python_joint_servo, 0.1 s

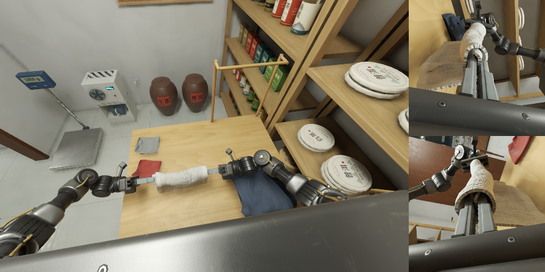R joints 15 25 -37 74 -60 33 64, 389 -54 955, 0 100 -2, 44 -2 -90, 7. L joints 20 37 -41 64 -71 50 53, 390 189 955, 0 -100 -1, -44 -1 90, 4. Torso joints 937. Base. Head -9 54. Camera 122 -11 1623, 58 -9 -81, -15 -99 0
right.servo_j([0.264, 0.439, -0.643, 1.300, -1.053, 0.569, 1.119])
right.gripper.move(0.007)
left.servo_j([0.351, 0.643, -0.715, 1.118, -1.235, 0.865, 0.920])
left.gripper.move(0.004)
torso.move(0.937)
base.move(0.000, 0.000, 0.000)
head.move(-0.149, 0.949)

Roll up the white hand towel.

right.servo_j([0.253, 0.424, -0.607, 1.294, -1.083, 0.537, 1.272])
right.gripper.move(0.004)
left.servo_j([0.340, 0.642, -0.697, 1.122, -1.237, 0.848, 1.096])
left.gripper.move(0.003)
head.move(-0.151, 0.949)
